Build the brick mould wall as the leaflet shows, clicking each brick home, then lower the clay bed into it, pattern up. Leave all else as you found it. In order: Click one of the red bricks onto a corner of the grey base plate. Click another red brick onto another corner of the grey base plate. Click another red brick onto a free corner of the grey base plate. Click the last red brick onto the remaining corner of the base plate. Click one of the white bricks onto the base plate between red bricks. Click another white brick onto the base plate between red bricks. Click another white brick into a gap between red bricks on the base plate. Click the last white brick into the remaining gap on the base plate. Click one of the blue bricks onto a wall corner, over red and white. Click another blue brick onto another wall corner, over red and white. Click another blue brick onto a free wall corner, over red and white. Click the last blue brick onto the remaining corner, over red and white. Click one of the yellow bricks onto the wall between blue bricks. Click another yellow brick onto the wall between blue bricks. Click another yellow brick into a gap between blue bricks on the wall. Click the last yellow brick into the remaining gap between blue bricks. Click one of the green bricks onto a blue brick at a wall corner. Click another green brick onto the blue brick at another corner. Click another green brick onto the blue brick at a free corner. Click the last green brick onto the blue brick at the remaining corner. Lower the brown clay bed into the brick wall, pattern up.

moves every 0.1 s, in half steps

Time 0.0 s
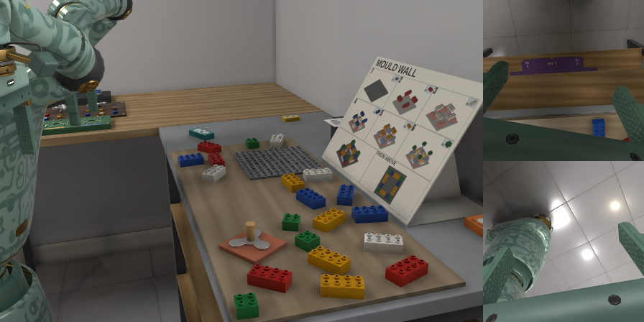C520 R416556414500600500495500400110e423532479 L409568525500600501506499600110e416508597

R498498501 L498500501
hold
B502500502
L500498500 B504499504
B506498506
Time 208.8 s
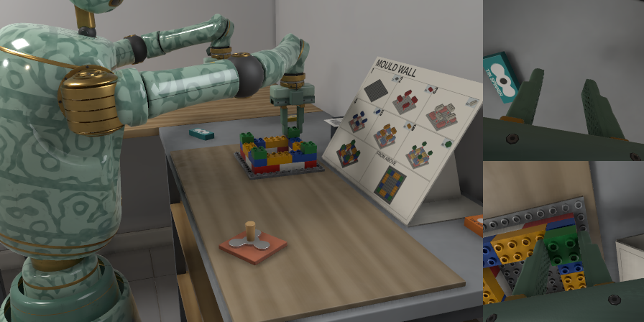C520 R530596576500600501597500522030e498544510 L483588650500600500598500521041e412546657

R502498499
hold
R500500500
R498504501499500498500
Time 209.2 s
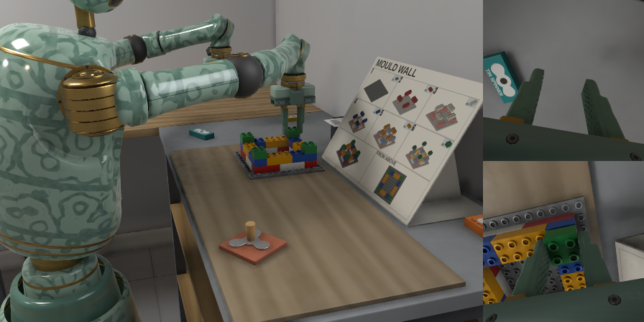C520 R530596576500600500597500522030e498544511 L483588650500600500598500521041e412546657

R498506501
R500510500
R499520498
R499526498
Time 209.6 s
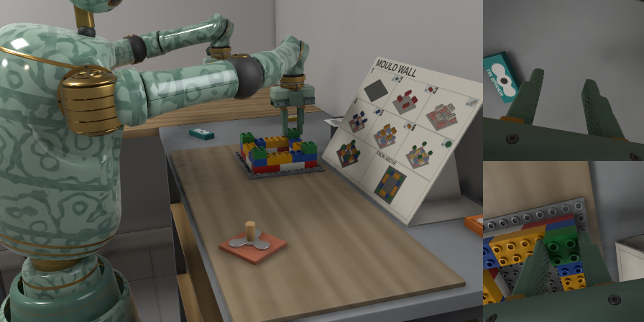C520 R530597576501600501597499522030e498545510 L483588650500600500598500521041e412546657

hold
hold
R498512501
R498504501
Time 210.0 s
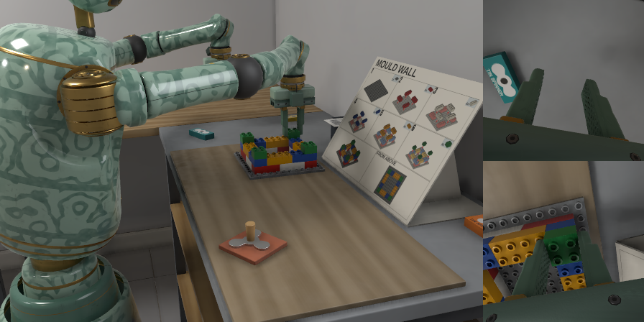C520 R530597576501600501598499522030e498545510 L483588650500600500598500521041e412546657

R498502501
hold
hold
hold
R498502499500500500511
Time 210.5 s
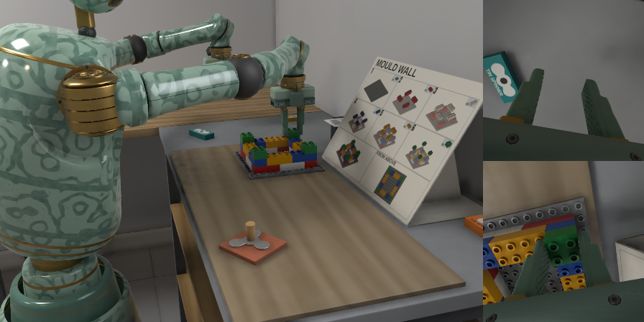C520 R530597576501600500597499522031e498545510 L483588650500600500598500521041e412546657

hold
hold
R500498500
R500494500
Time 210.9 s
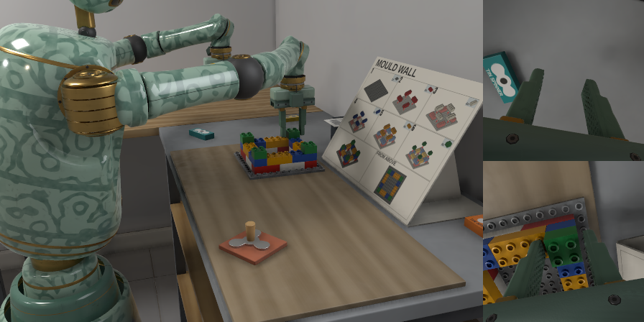C520 R530598576501600500598499522041e498545510 L483588650500600500598500521041e412546657

R498478501
R497460495
R492452469
R486456440e539468421
